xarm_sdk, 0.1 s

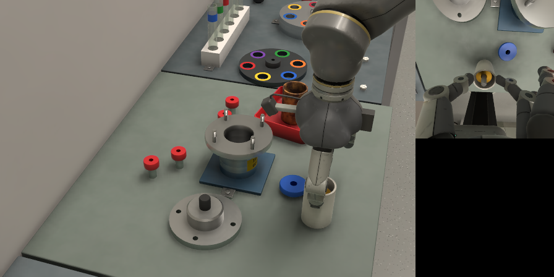R 380 -8 87, 0 0 -100, 0 -100 0, 45, tips 0 -35 175, 30 114 165, 0 32 177, -30 115 165. Camera 325 706 711, 26 -75 -61, -95 -31 -2
arm.set_servo_cartesian([380.4, -7.9, 87.2, 179.9, 0.1, 0.0])
arm.set_gripper_position(248)
arm.move_thumb(0.0, -35.4, 175.3)
arm.move_index(30.3, 113.9, 165.2)
arm.move_middle(0.0, 32.5, 177.4)
arm.move_ring(-30.3, 114.7, 164.7)

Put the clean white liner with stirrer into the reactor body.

arm.set_servo_cartesian([380.4, -7.8, 97.6, 179.9, 0.1, 0.0])
arm.set_gripper_position(166)
arm.move_thumb(0.0, -11.8, 167.7)
arm.move_index(30.3, 105.9, 170.3)
arm.move_middle(0.0, -2.9, 163.6)
arm.move_ring(-30.3, 106.6, 169.7)
